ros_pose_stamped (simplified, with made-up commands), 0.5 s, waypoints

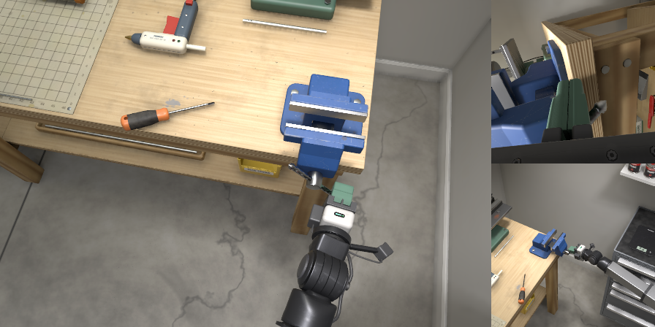R 587 -954 13, 58 -77 -27, -19 20 -96, 0. Camera 473 -676 790, 32 -18 -93, -55 -83 -3
pose: {position: {x: 0.5868, y: -0.9540, z: 0.0127}, orientation: {x: -0.266, y: 0.752, z: -0.575, w: 0.184}}
gripper: {position: 0.0000}

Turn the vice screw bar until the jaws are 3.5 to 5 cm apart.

pose: {position: {x: 0.6518, y: -0.8880, z: -0.0111}, orientation: {x: -0.268, y: 0.753, z: -0.572, w: 0.181}}
gripper: {position: 0.0050}
